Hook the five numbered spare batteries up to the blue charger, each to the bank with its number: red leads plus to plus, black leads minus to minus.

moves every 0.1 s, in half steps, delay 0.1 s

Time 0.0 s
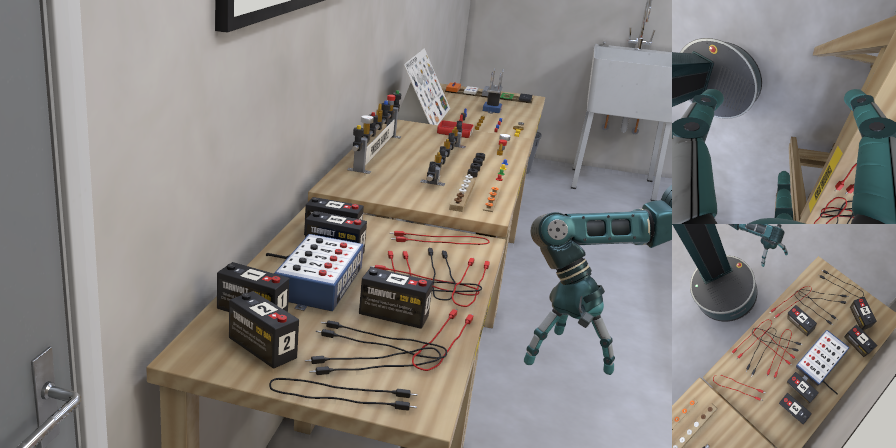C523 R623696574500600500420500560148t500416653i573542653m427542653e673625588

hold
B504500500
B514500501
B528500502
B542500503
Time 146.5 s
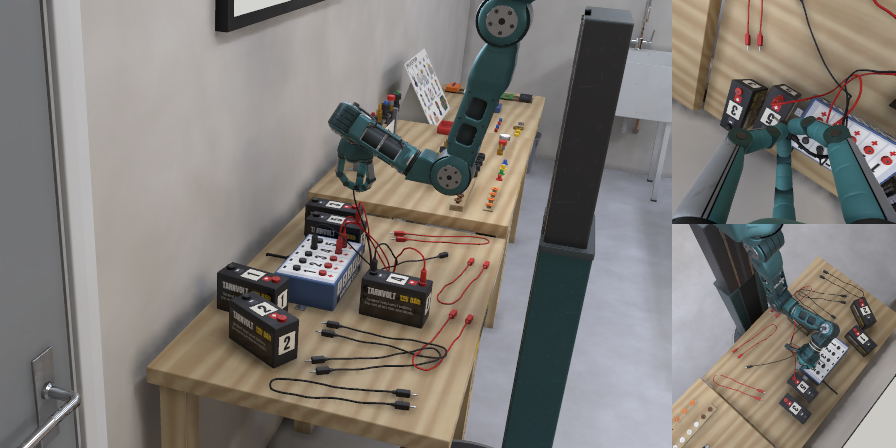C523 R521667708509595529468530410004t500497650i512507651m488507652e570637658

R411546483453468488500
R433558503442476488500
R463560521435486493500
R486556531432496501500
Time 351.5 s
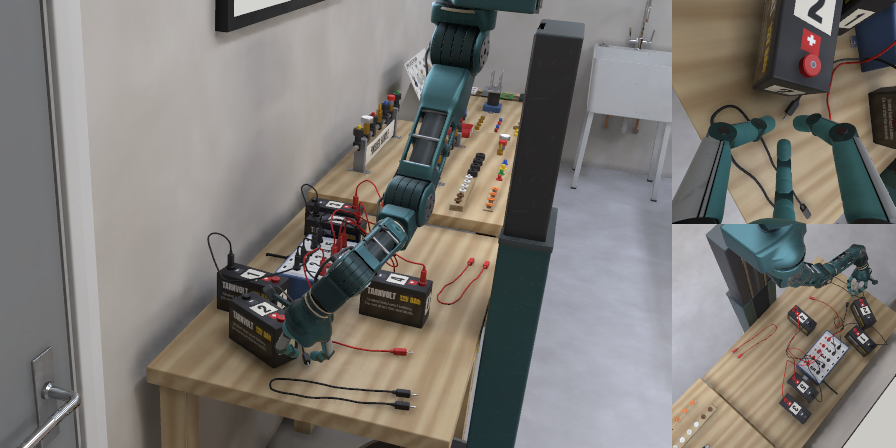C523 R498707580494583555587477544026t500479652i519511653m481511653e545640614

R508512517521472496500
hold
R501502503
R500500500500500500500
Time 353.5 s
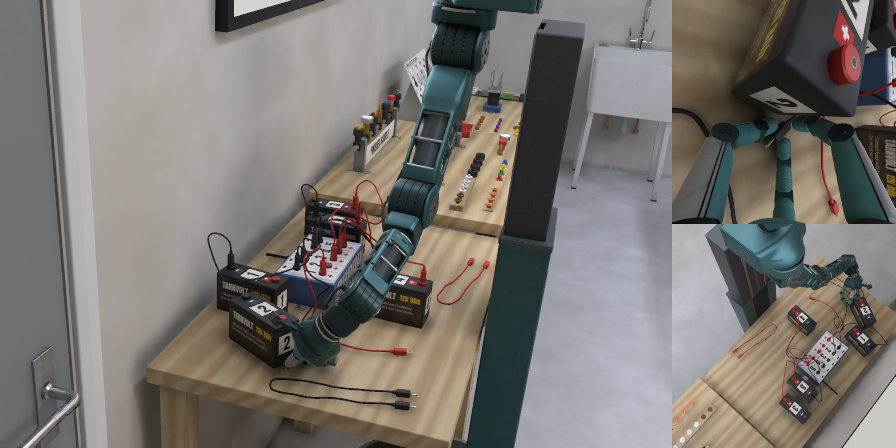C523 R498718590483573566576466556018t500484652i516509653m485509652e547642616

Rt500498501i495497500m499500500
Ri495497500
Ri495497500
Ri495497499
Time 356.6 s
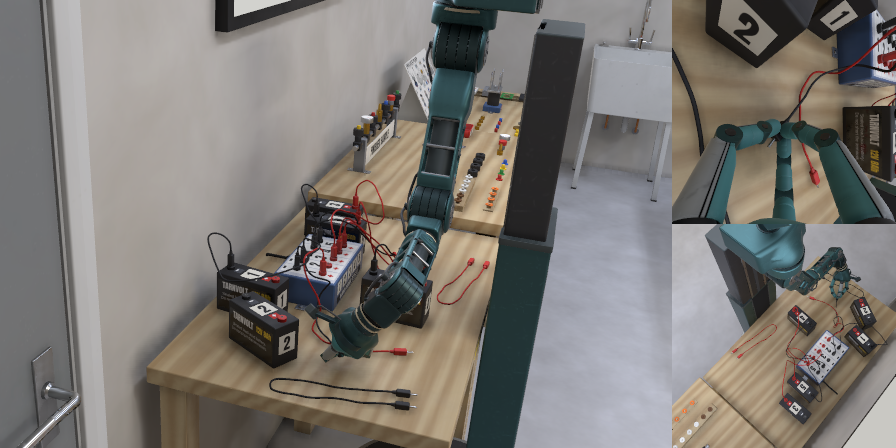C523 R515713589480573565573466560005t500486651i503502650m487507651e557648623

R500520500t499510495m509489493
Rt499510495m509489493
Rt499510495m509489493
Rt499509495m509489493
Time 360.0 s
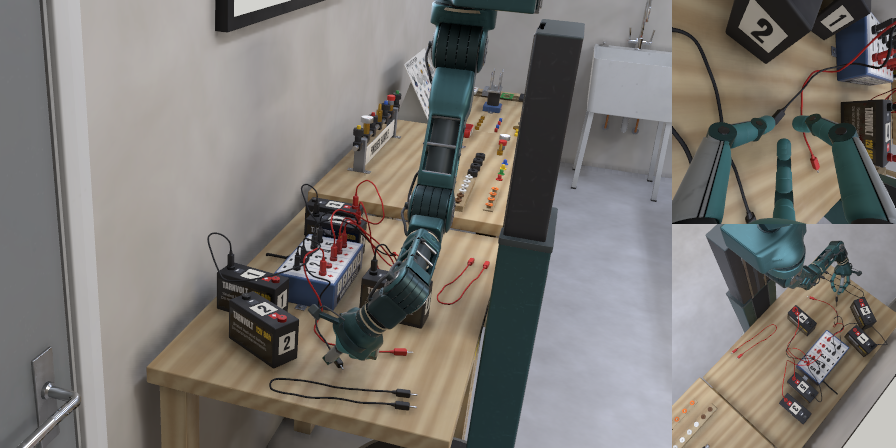C523 R516708583481573565573466560025t500479653i518510652m482510653e557645618

R497494492486526492500
R494492489477540488500
R494492489471550485500
R494492489468556484500
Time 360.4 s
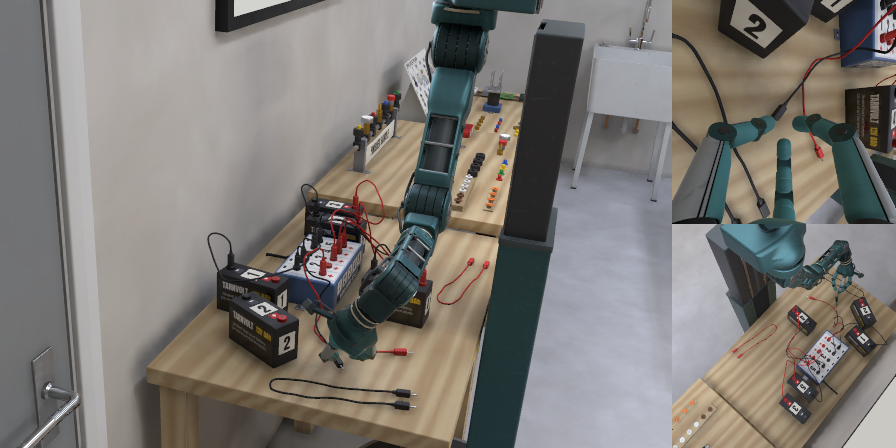C523 R516708581499581558582468547025t500479653i518510652m482510653e552644618

R496494489468556484500
R495494491468556484500
R495494491470556485500
R497494492470558483500
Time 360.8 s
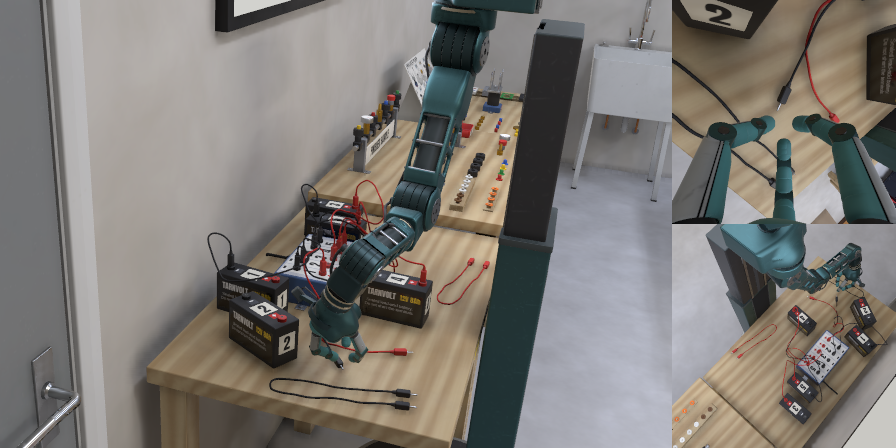C523 R516706578527591532592465520025t500479653i518510652m482510653e547645622

R496496494472558484500
R496494494473558482500
R496494494473558482500
R499494493476558481500
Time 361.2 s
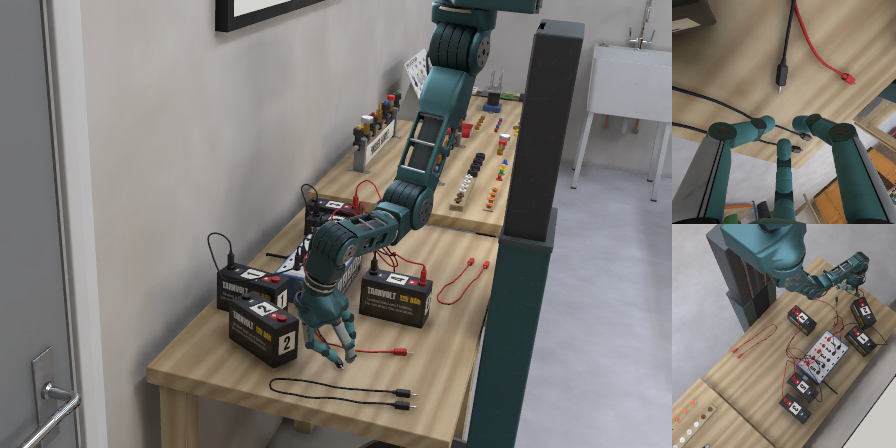C523 R516705576545589498589455489025t500479653i518510652m482510653e545648629

R501494494478558480500
R501492494479558478500
R501492494480560476500
R501492492481560474500
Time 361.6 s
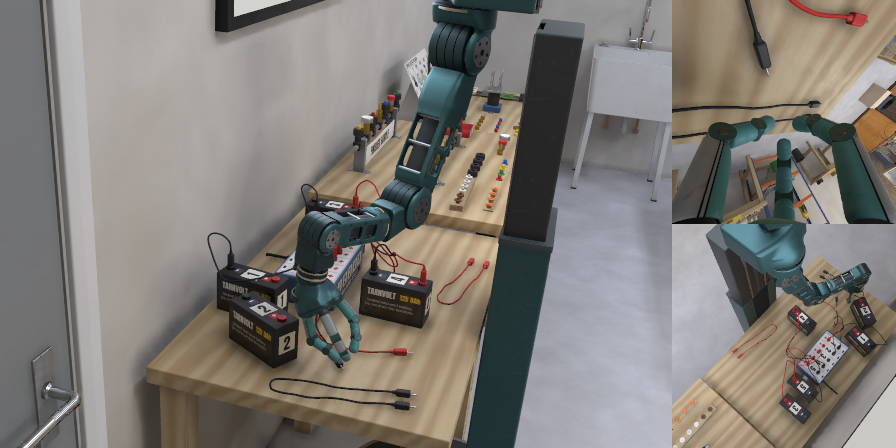C523 R516704573550579464570439464025t500479653i518510652m482510653e546650636

R501492492483560473500
R502492490485558474500
R500492489486558472500
R500492489489558471500
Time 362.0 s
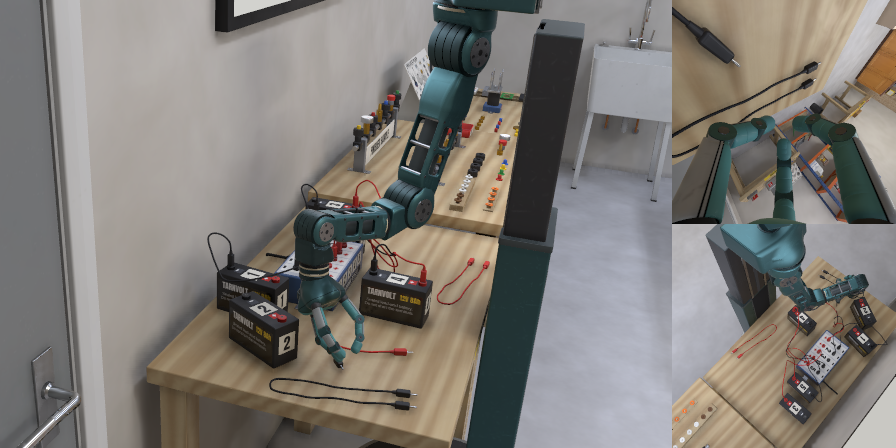C523 R516702571543566438543425450025t500479653i518510652m482510653e548652641

R498492490489558469500
R496492489492558468500
R495492491494558465500
R494490493494556465500
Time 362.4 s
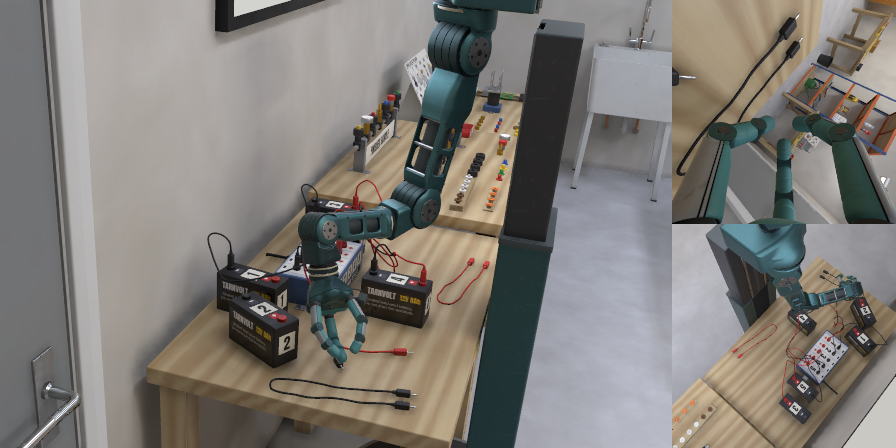C523 R515699568523552418497416446025t500479653i518510652m482510653e553654647

R493492495496552465500
R495496498497534477500
hold
R498500499500502500500
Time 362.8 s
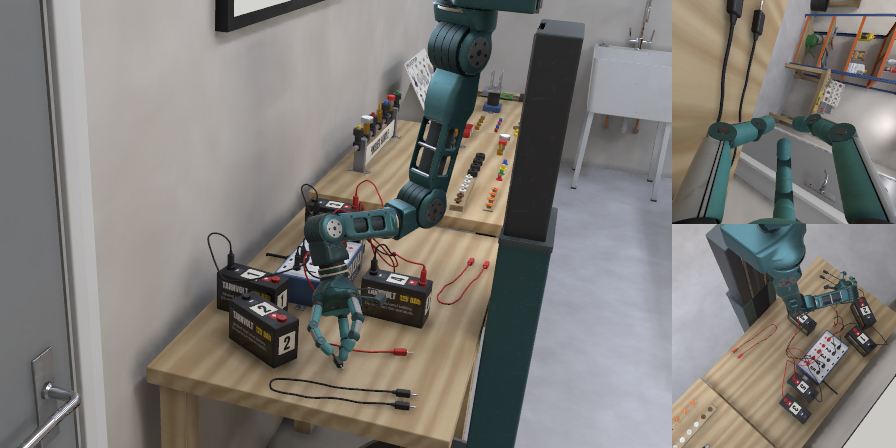C523 R514698567507546412466418454025t500479653i518510652m482510653e556655650

R500500500
hold
R500500500499504497500
R496498500500522485500
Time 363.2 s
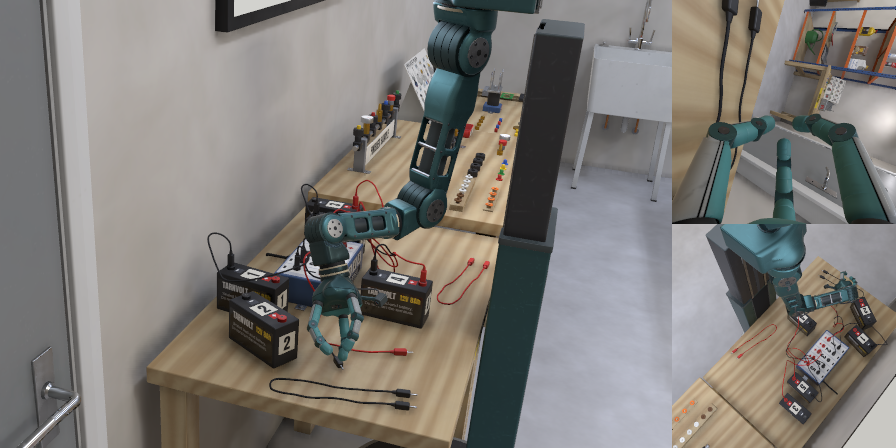C523 R513698567506546412466418454025t500479653i518510652m482510653e556655650

R493494501499540471500
R492492503499550462500
R490492507499554458500
R489492510499552458500
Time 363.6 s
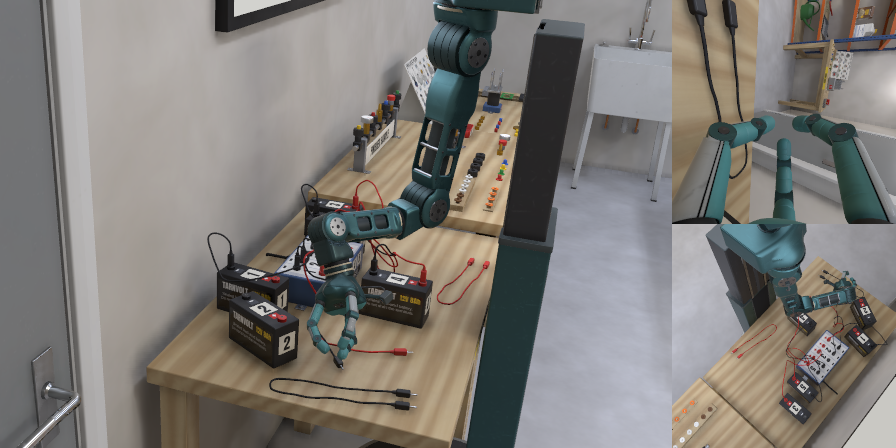C523 R511697567491546412438428469025t500479653i518510652m482510653e559655652

R490492513500552456500
R491494516500550456500
R492496518500548454500
R493496521501548452500
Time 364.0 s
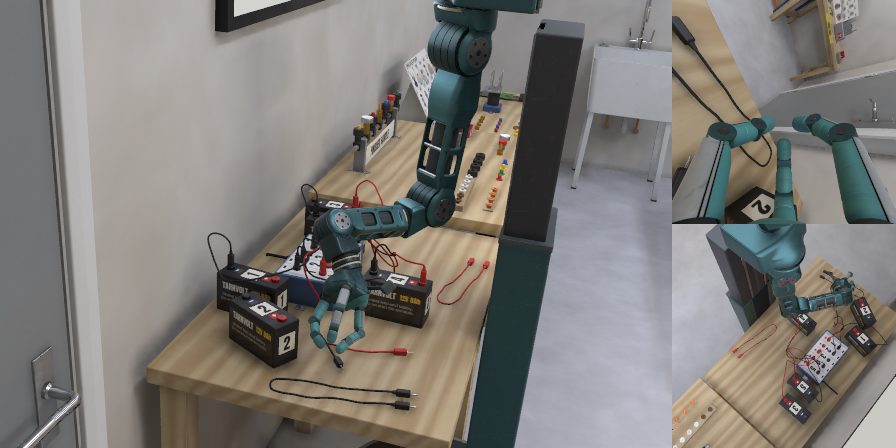C523 R509696570476551417415448493025t500479653i518510652m482510653e562656654

R496498524501546452500
R499500528502546451500
R502502531502544451500
R503506532503542449500
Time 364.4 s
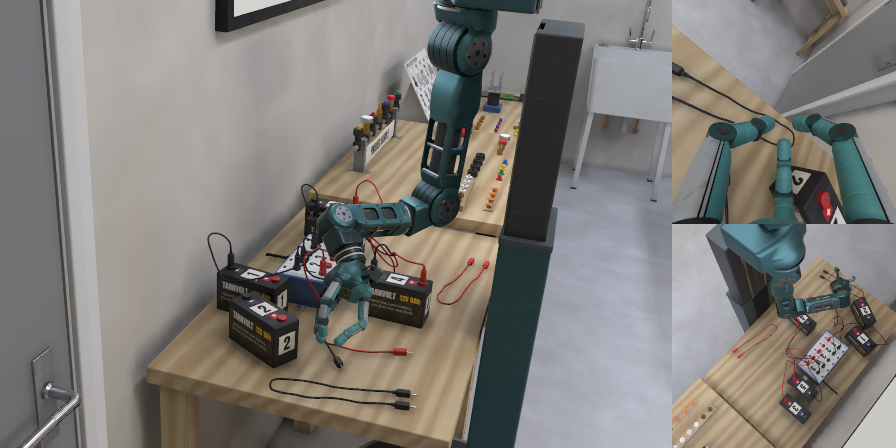C523 R508695575469561427405480524025t500479653i518510652m482510653e565656657

R505508533503542449500
R505510533502542446500
R509514534502540446500
R510518533502538446500
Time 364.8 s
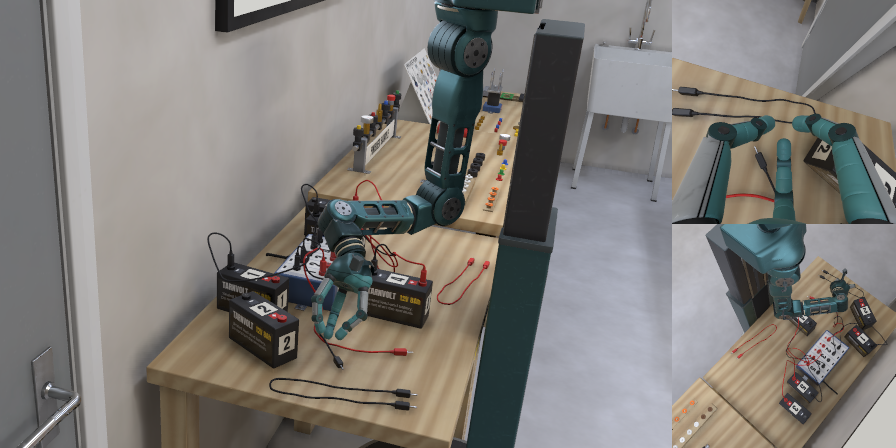C523 R509697582474573437415514551025t500479653i518510652m482510653e567656658

R510520533504538447500
R509522530504538445500
R507526529503538444500
R504530530503538444500
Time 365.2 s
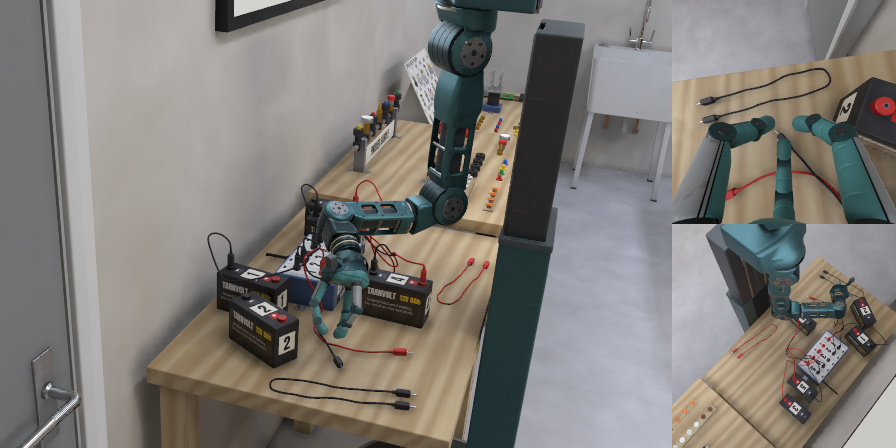C523 R512702590490583445448543574025t500479653i518510652m482510653e569656659

R502532529504536447500
R499526522502528460500
R498520514501520472500
R497510507501510487500
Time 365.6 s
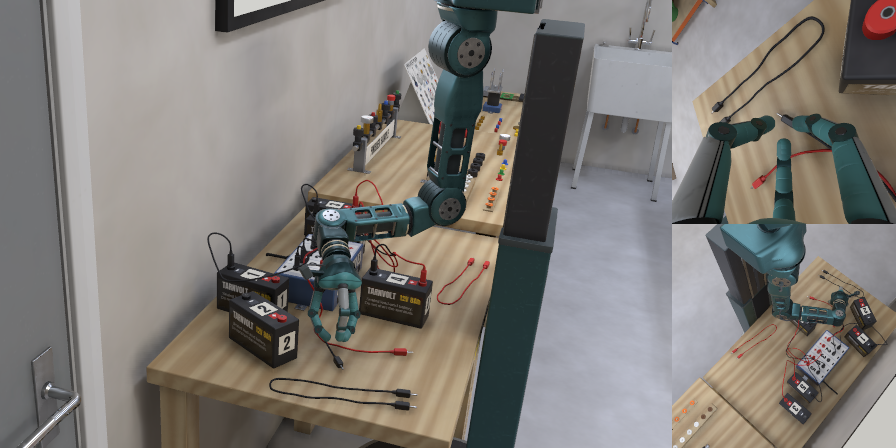C523 R513708595507584446482554582025t500479653i518510652m482510653e568656658

hold
R500500500500500500500
hold
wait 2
R505516489500498500500
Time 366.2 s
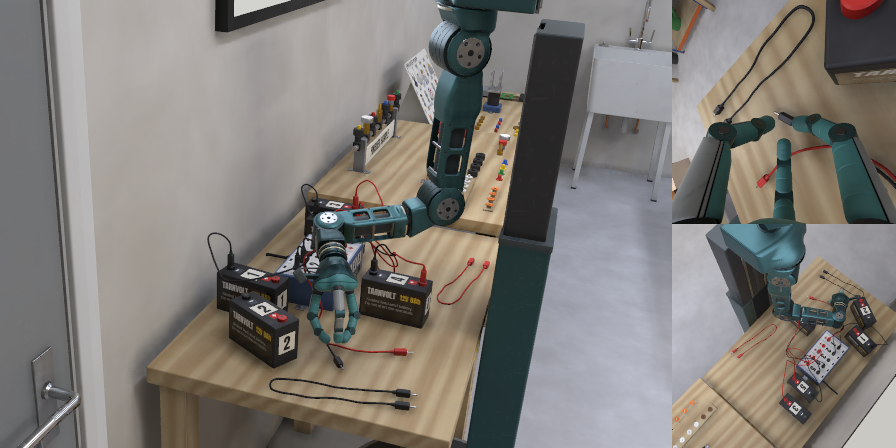C523 R512709595508584446487555583025t500479653i518510652m482510653e568656658

R508532477
R506542476500498500500
R504542482
R501532492
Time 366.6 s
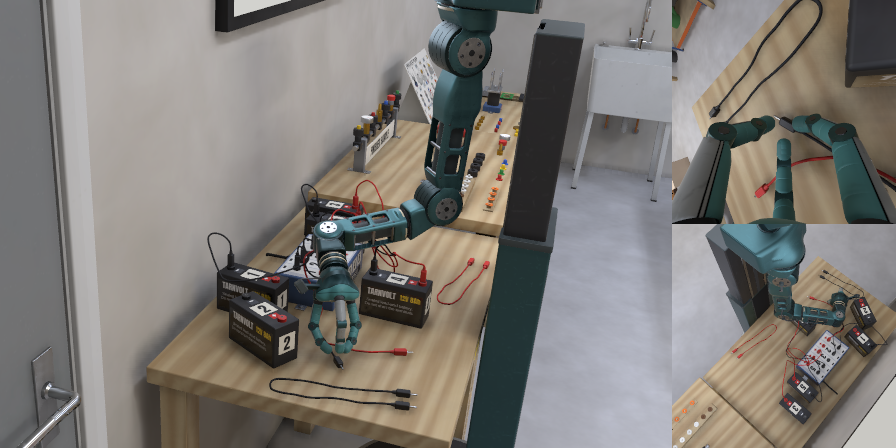C523 R514714592509584446486554583025t500479653i518510652m482510653e566656658

R501518498
R500510500m499501500
Ri502501501m498501501
R502508501
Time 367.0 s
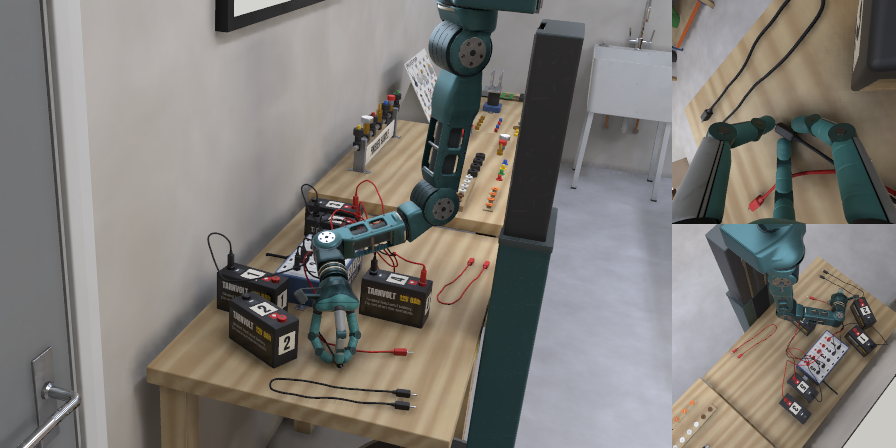C523 R514718591509584446486555582023t500479653i517510651m484509651e564656657

Ri503502502m497502502
Rt500503500i500500502m499500502
Rt500505500i498499501m502499501
Rt500505500i497498501
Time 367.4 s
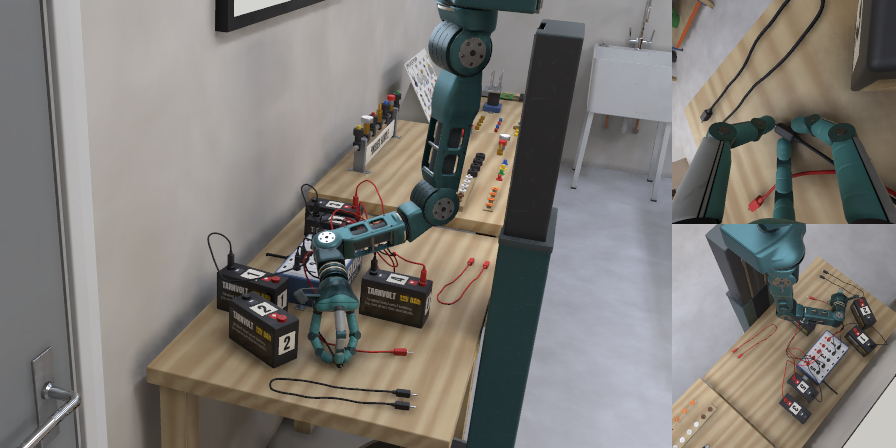C523 R514718591509584446486555582021t500480653i516509652m484509652e564656657

Rt500505500i497498501m503498501
Rt500505500i501501501m498501501
Rt500505500m498501501
Rt500505500
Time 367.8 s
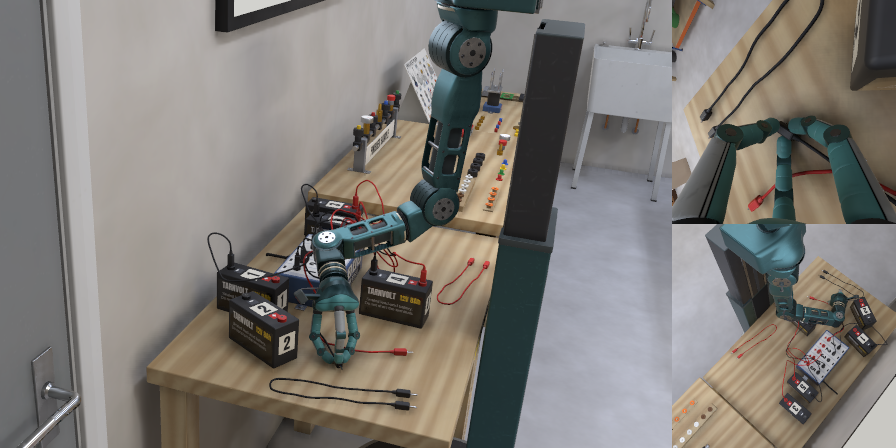C523 R514718591509584446486555582013t500486653i513508652m486508652e564656657

Rt500501499i499500500m500500501
Rt500505497i493496497m506496497
hold
Rt500505497i492496497m507496497
R502498501t500506497i492496497m507496497
R502488501t500507497i491495496m509495496
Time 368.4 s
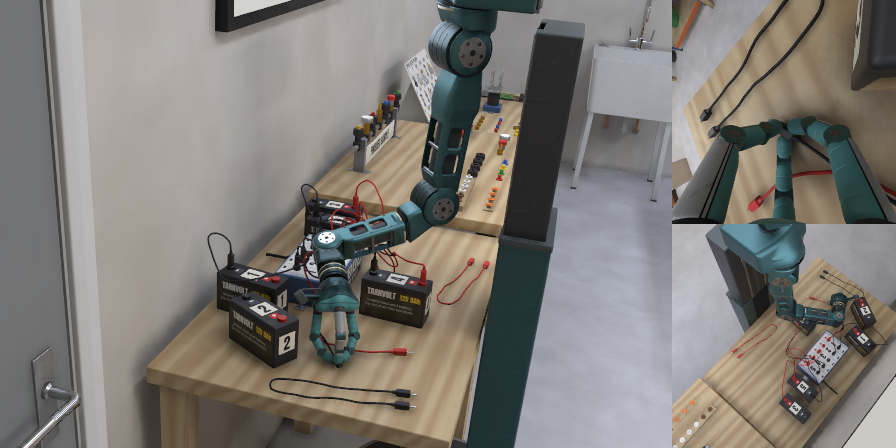C523 R514718591509584446486555582011t500488652i512507651m487508651e564656657

R500478500i490495495m510495495
R500470500t500508496i490495494m512494494
R500474500t500509496i489494494m513493494
R500480500t500509495i488494493m514492492
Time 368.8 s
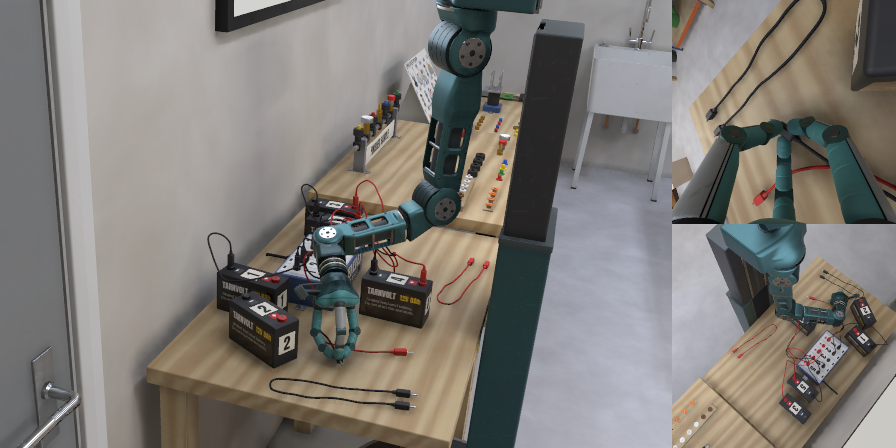C523 R514714591509584446486555583010t500489652i512507651m487508652e565656658

Rt500509495i487493492m515492491
Rt500504498i484492491m517491490
R500500500t500502499i484492490m517491489
Ri483493490m518491489
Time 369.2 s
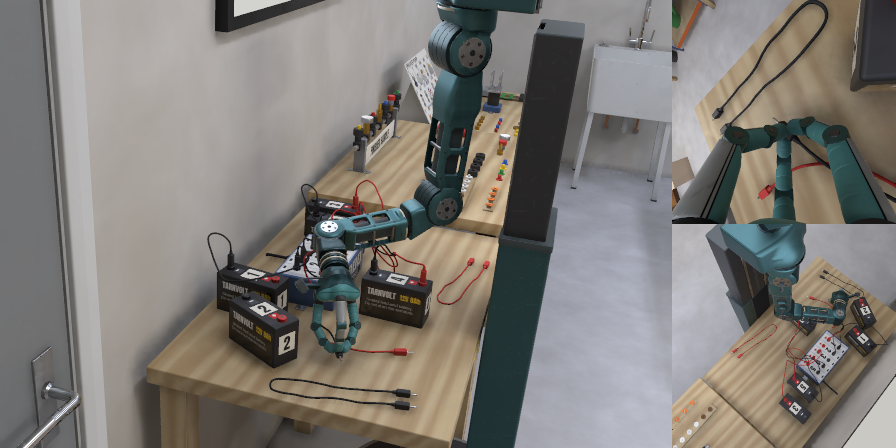C523 R514712591509584446486554583005t500496648i511507651m487507651e566656658

Ri483493490m517492490
Rt500501500i483494491m517493491
R500496500502500501500i483494491m517493491
R496476500502498510500i483494490m518493490
R487448501504496517500i482494490m518493489
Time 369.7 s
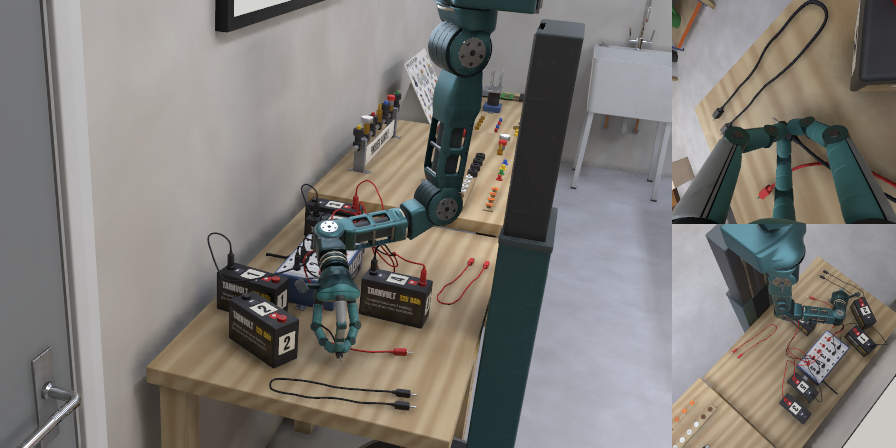C523 R514711591508584447486554583005t500496649i511507651m487507652e567656658

R475420502507494523500i482495490m519493489
R462404503512494523500i482495490m519494489
R444404508518498519500t499500500i482496490m518494490
R428412514520504513500i482496490m518495490
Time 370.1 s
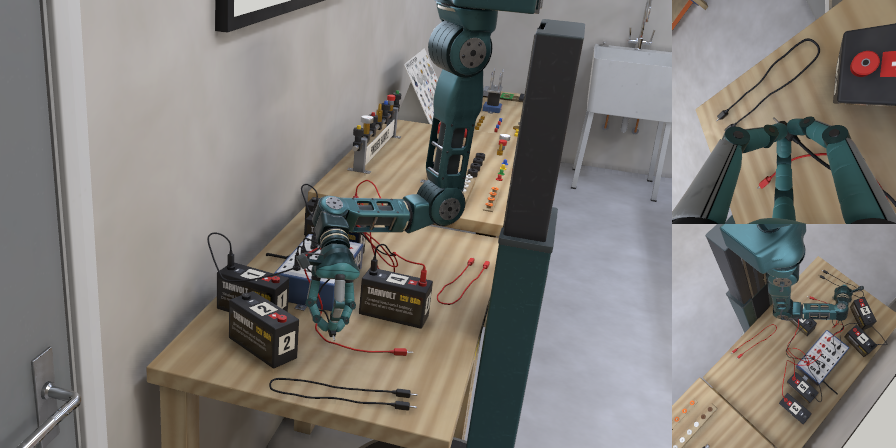C523 R507694592497588452474545585005t500496649i511507651m487507651e565656657

R417424520521510511500t500499500i481496489m519495489
R409432528521514511500i481496489m519495489
R407440533524514510500t500499501i482496490m519495490
R407446538527516512500i482497490m519495489
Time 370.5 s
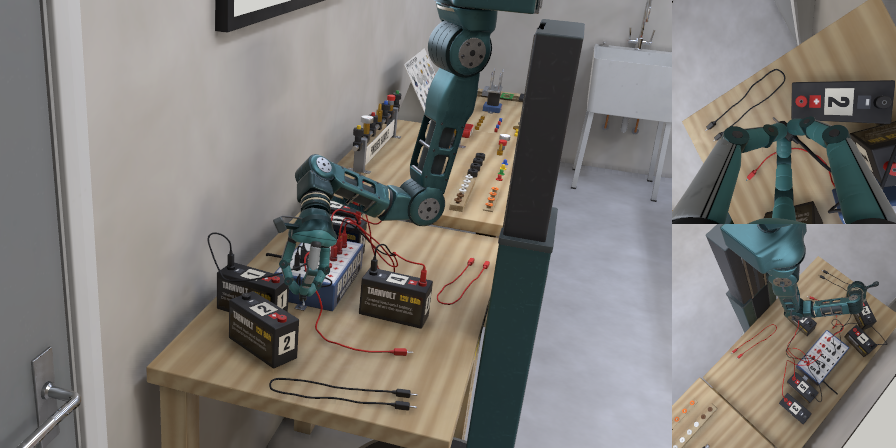C523 R490679597486593467478530593005t500495649i511507651m487507651e550654652

R404454539534518513500t500499501i482497490m519495489
R407464538542518509500i482497490m519495489
R420486528553516504500t500498501i481497490m519495489
R438508517562514499500i481497490m519495489
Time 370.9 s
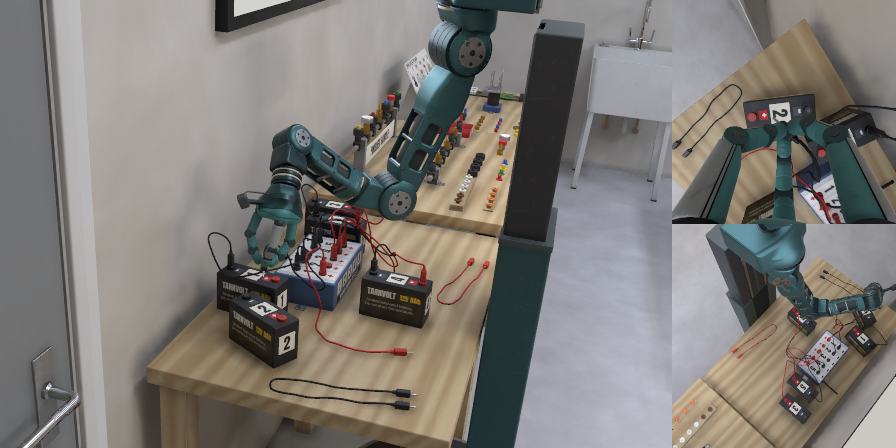C523 R472671605478597490487508599005t500495649i511507651m488507651e537650647

R465532504566512494500i481497490m519496489
R486546496568510490500i481497490m519496489
R501552494568508488500i481497490m519496489
R502546495568508490500i481497490m519496489
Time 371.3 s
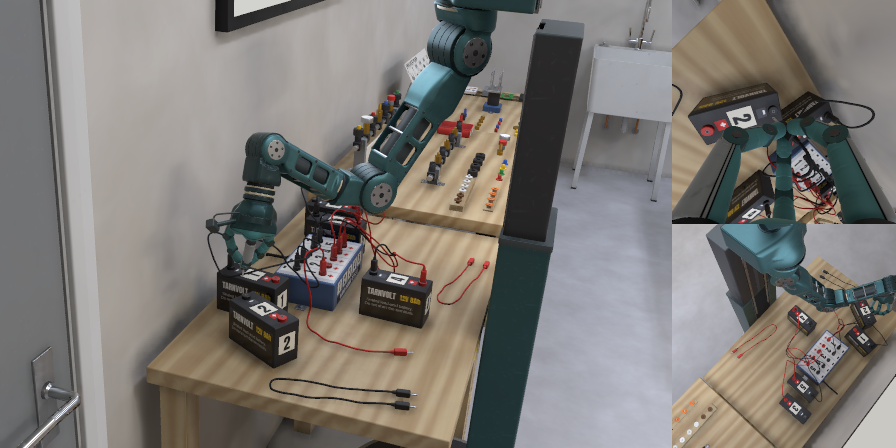C523 R464676608483592535495463593006t500494650i511507651m488507651e526641635

R502536496561506494500i481497490m519496489
R502528496553502499500i481497490m519496489
R503522499532500501500i481497490m519496489
R502518501i481497490m519496490
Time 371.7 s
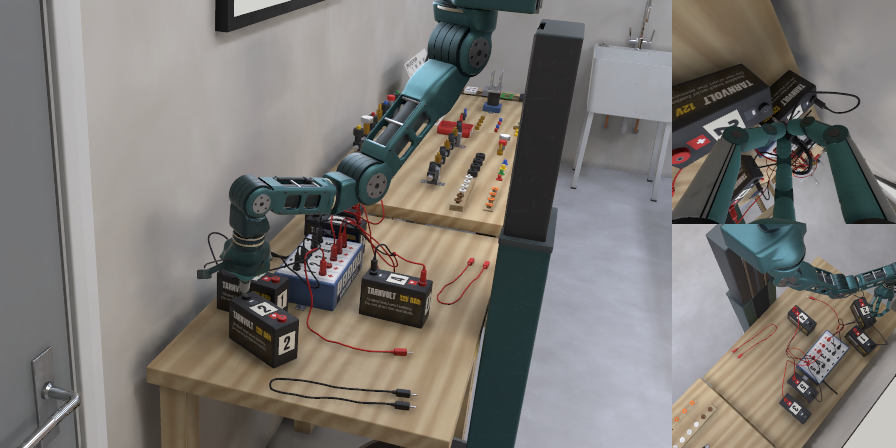C523 R464684608490566575496425566006t500493650i511507651m488507651e520629618

R501512503i481497490m519496490
Ri481497490m519496490
Ri481497490m519496490
Ri481497490m519496490
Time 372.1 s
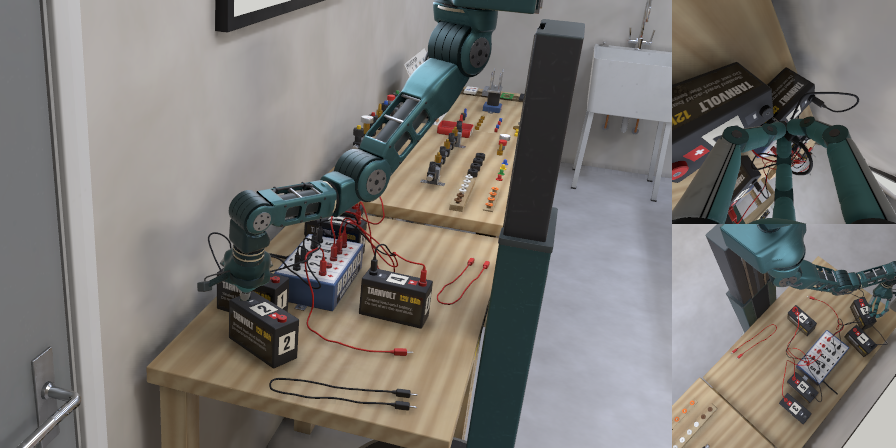C523 R464686609489564576497424564006t500493650i511507651m488507651e520629618

Ri481497490m519496490
Ri481497490m519496490
R500502500503500499500i481497490m519496490
R502512501507500499500i481497490m519496490
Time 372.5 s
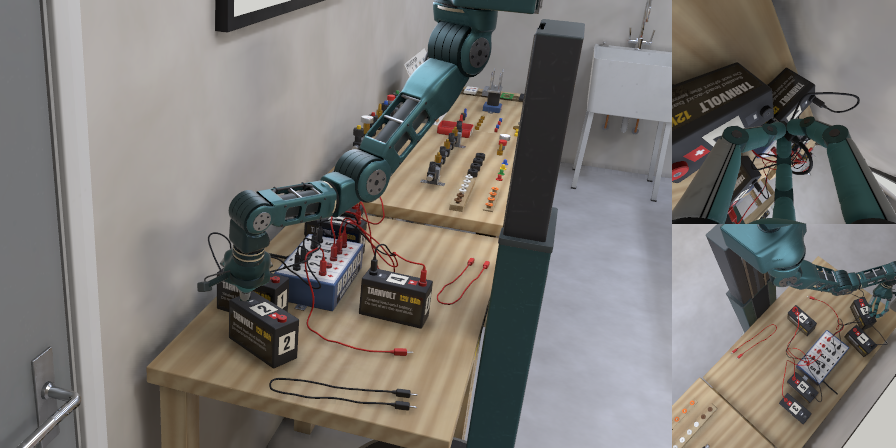C523 R464686608489565576496424565006t500493650i511507651m488507651e520629619

R503522499510500498500i481497490m519496490
R503524499507500499500i481497490m519496490
Ri481497490m519496490
Ri481497490m519496490
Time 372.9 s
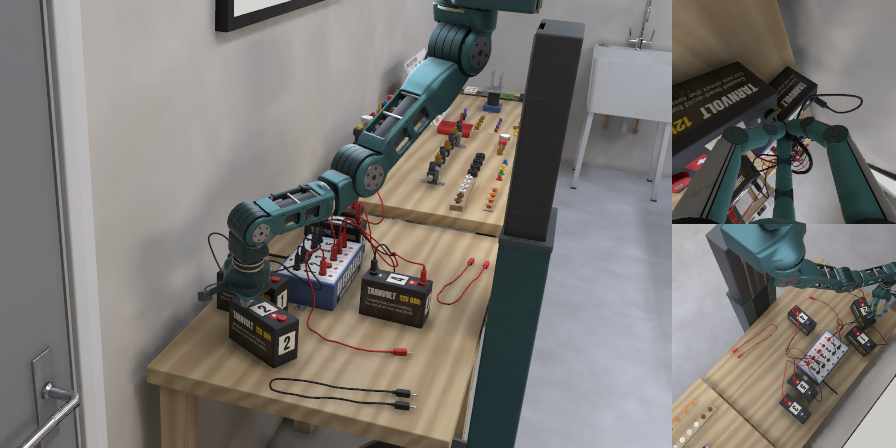C523 R464690608490560579496420560006t500493650i511507651m488507651e518626615

Ri481497490m519496490
R500502500i481497490m519496490
R500506500i481497490m519496490
Ri481497490m519496490
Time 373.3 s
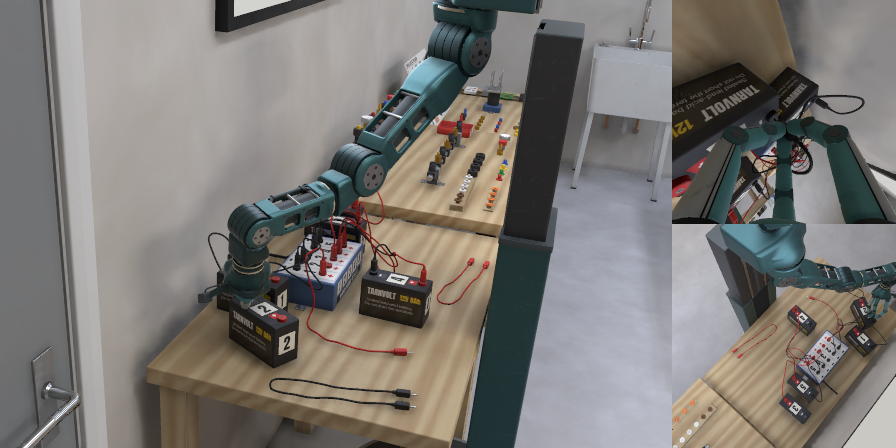C523 R464690609490561579496420560006t500493650i511507651m488507651e518626616

R500504500i481497490m519496490
R499504502i481497490m519496490
R501506503i481497490m519496490
Ri481497490m519496490
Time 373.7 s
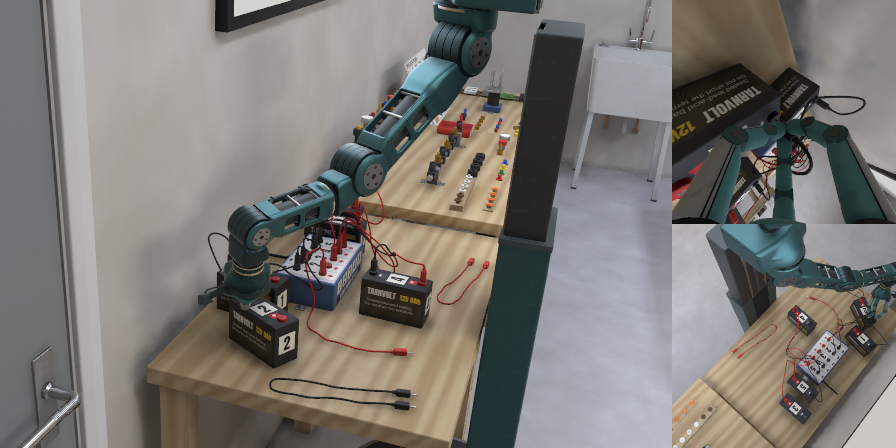C523 R464690608490560579496420560006t500493650i511507651m488507651e518625615

R499504502i481497490m519496490
R499504502i481497490m519496490
Ri481497490m519496490
Ri481497490m519496490
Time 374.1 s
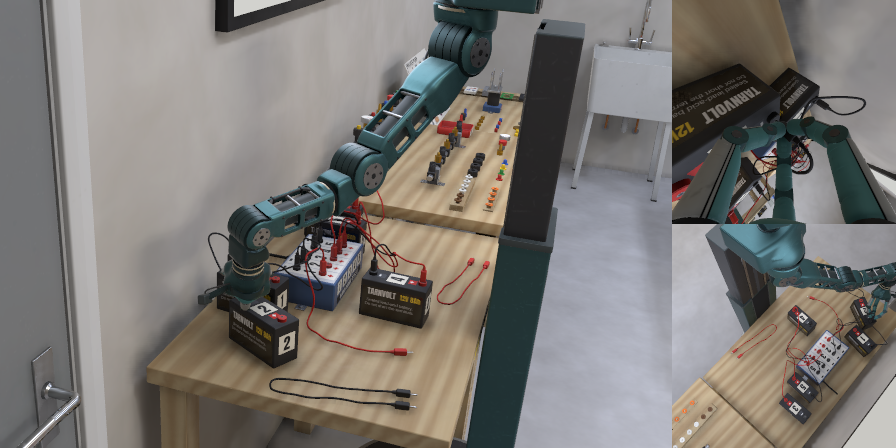C523 R464691609490560579496420560006t500493650i511507651m487507651e518625615

R501506503i481497490m519496490
Ri481497490m519496490
R501508503i481497490m519496490
R499506502i481497490m519496490
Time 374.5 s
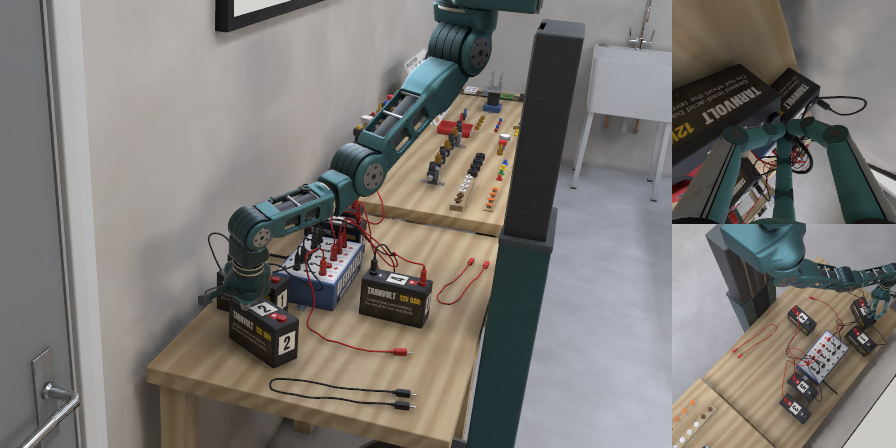C523 R464691609490561579496420560006t500493650i511507651m488507651e518626616

R499506502i481497490m519496490
Ri481497490m519496490
R501506503i481497490m519496490
R501508503i481497490m519496490
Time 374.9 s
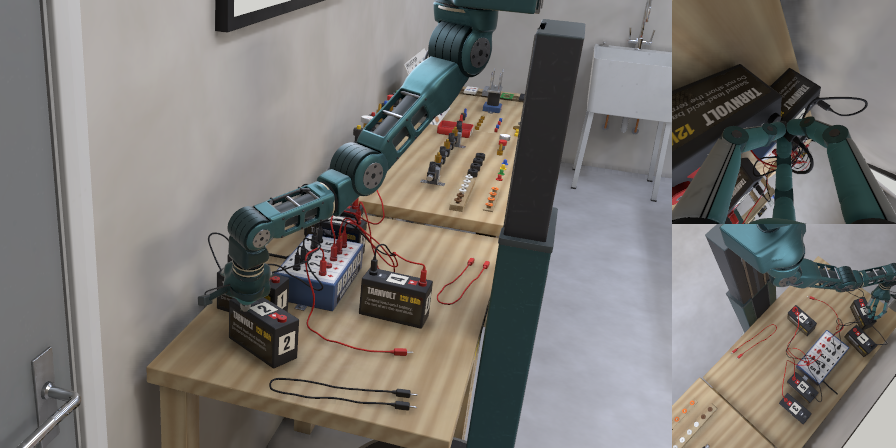C523 R464691609490560579496420560006t500493650i511507651m487507651e518625615

Ri481497490m519496490
Ri481497490m519496490
Ri481497490m519496490
Ri481497490m519496489
R498500499i487496493m514495493
R499500502i495499498m505499498
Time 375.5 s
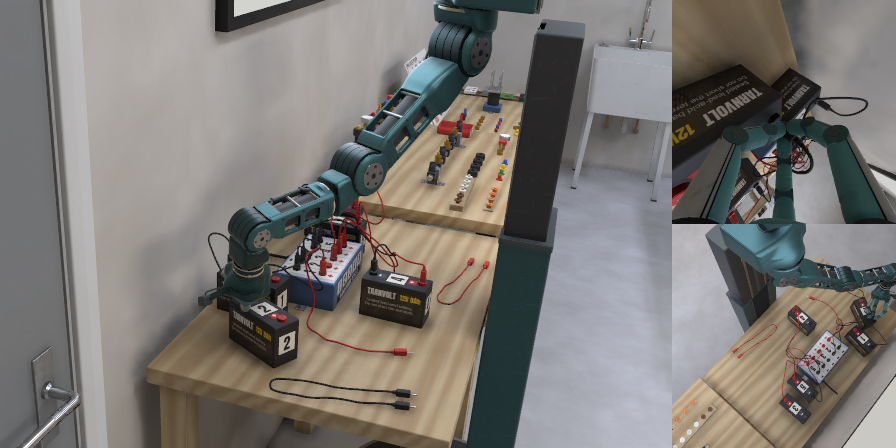C523 R464691609490560579496420560006t500493650i511507651m487507651e518625615

R499500502i501500500m499500500
R500500500t500499500
R501498498498500499500t500497500i501501500m499501500
R500494500484500497500t500496500i502501500m499501500
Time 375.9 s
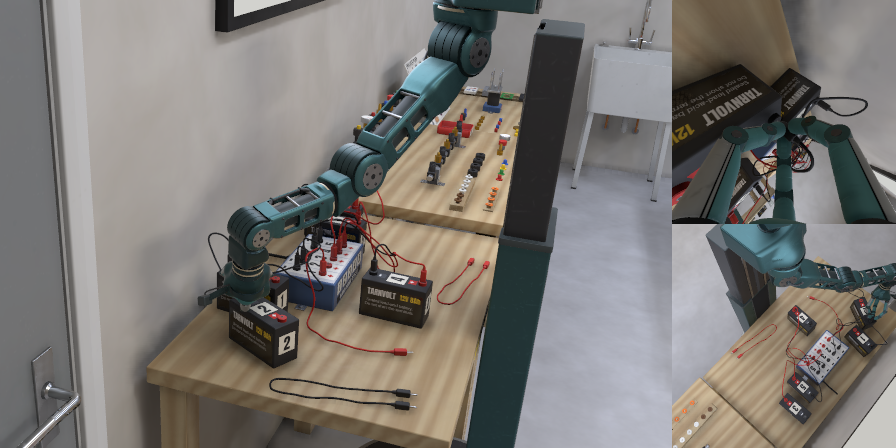C523 R464691609490561579496421561010t500492650i513508651m486508651e518625616

R500488504469498495500t500496500i503502499m498501499
R500486511459498493500m498501499
R500484511453498493500t500498500i501500500m498501500
R500484511450498494500t500494501i500500501
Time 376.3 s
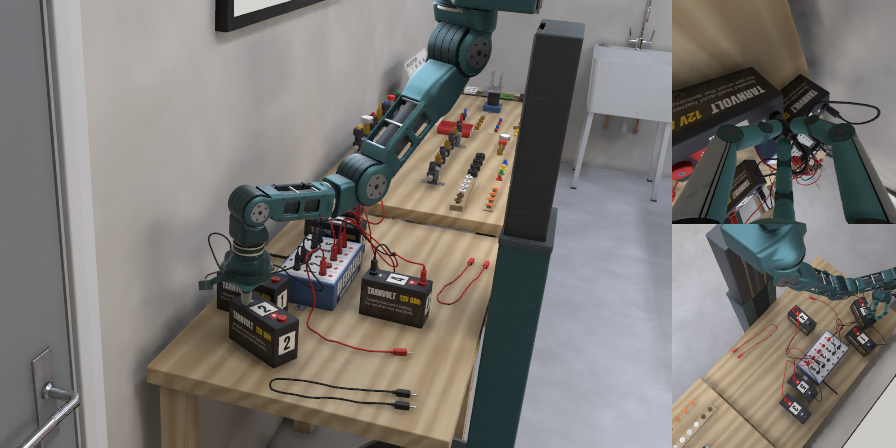C523 R464689609492577563492436577016t500488650i516509650m484509651e521633623

R500484509450498494500t500494502i501500502m500500502
R498484510451500492500t500494502
R497484512449500491500
R498484514449498491500
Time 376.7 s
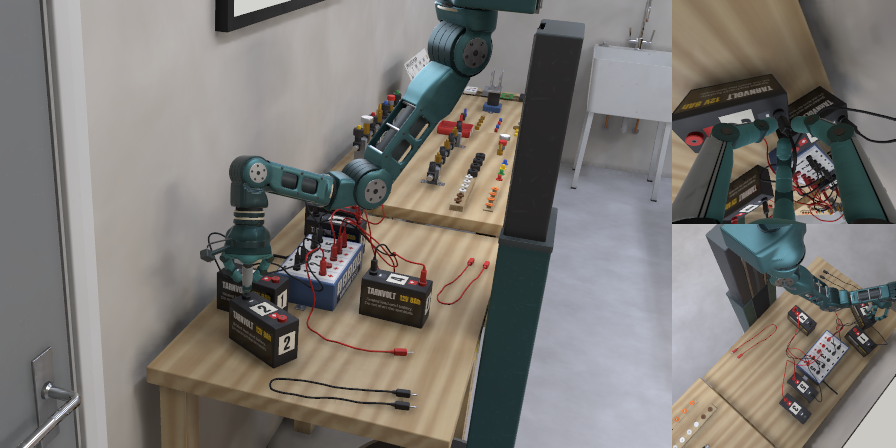C523 R464686610496596527489473596021t500481652i517510652m483510653e523641638

R498486514449498493500
R500488511461500494500
R499494506480500496500
Rm499500500
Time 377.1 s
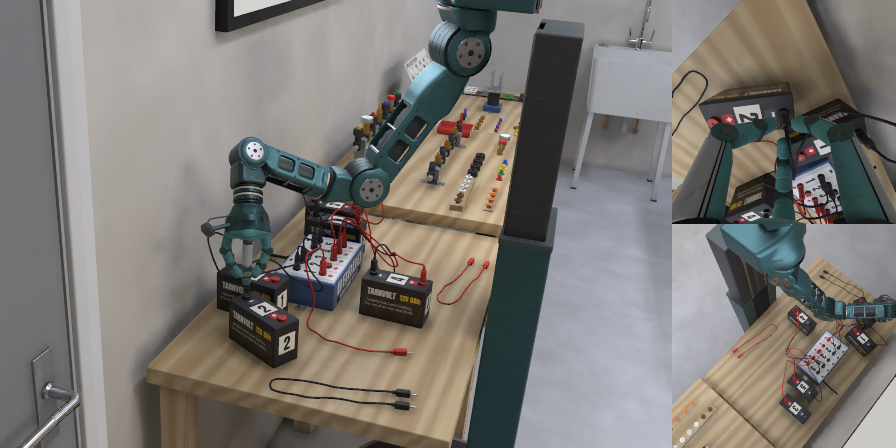C523 R464684612500600500487500599021t500481652i517510652m484510653e524643646

R499500497500500500500
hold
hold
Rt500501500i499499500m501499500
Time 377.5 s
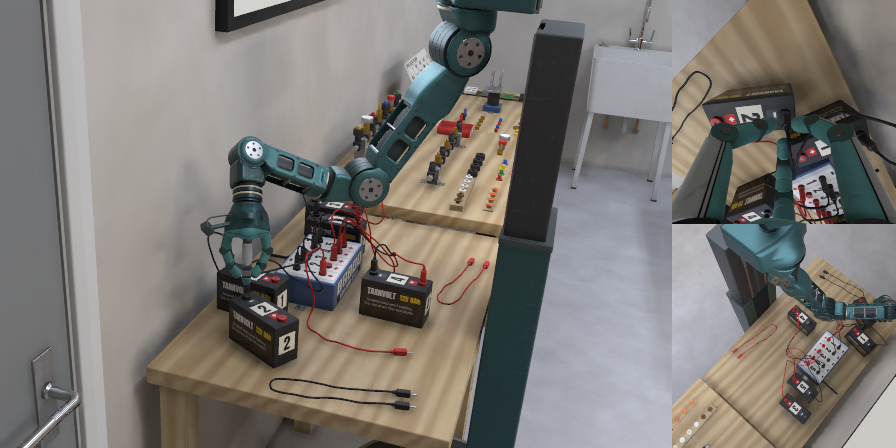C523 R464684611500600500487500599022t500481652i517510652m483510653e524643646

R501500503t500505500i496497500m505497500
R501500503
Rt500505500i495497500m505497500
R499500502t500505500i495497500m505497500
